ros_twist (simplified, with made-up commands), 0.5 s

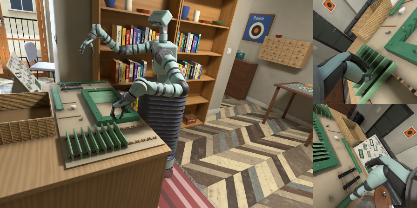R 613 -24 301, 0 0 -100, 70 72 0, 81, tips 13 -10 103, 18 89 104, 3 90 105. L 317 655 117, 1 0 -100, -96 -30 0, 13, tips 13 -27 104, 20 -52 105, 5 -52 105. Base. Camera 275 1520 600, -15 -90 -40, -99 11 13

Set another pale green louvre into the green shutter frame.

right_twist: {linear: {x: 0.000, y: 0.000, z: 0.000}, angular: {x: 0.00, y: 0.00, z: 0.00}}
right_gripper: {position: 0.081}
right_thumb: {thumb_x: 0.000, thumb_y: 0.000, thumb_z: 0.000}
right_index: {index_x: 0.000, index_y: 0.000, index_z: 0.000}
right_middle: {middle_x: 0.000, middle_y: 0.000, middle_z: 0.000}
left_twist: {linear: {x: -0.028, y: 0.040, z: -0.047}, angular: {x: 0.00, y: 0.01, z: 0.20}}
left_gripper: {position: 0.012}
left_thumb: {thumb_x: 0.000, thumb_y: 0.000, thumb_z: 0.000}
left_index: {index_x: 0.000, index_y: 0.000, index_z: 0.000}
left_middle: {middle_x: 0.000, middle_y: 0.000, middle_z: 0.000}
cmd_vel: {linear: {x: 0.000, y: 0.000}, angular: {z: 0.000}}
